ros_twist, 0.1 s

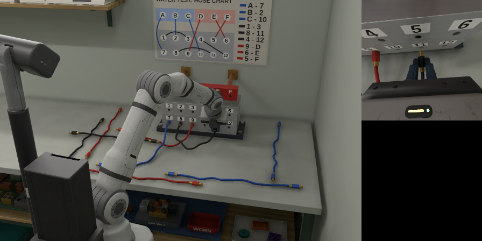R 725 -183 915, 52 6 -85, 11 -99 0, 15. Base. Camera -847 -581 1739, 85 30 -44, 33 -94 -1

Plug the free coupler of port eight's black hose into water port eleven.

twist: {linear: {x: 0.034, y: -0.001, z: 0.006}, angular: {x: 0.00, y: 0.00, z: 0.00}}
gripper: {position: 0.000}
cmd_vel: {linear: {x: 0.000, y: 0.000}, angular: {z: 0.00}}
